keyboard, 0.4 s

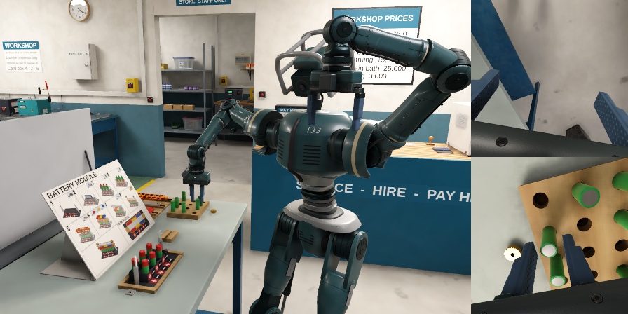R -164 540 1456, 0 100 0, -98 0 22, 31. L 234 116 845, 0 100 0, 68 0 -73, 110. Base. Camera 610, 0 23 97, 100 -1 0

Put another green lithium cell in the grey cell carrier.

R> f5 w1 x31
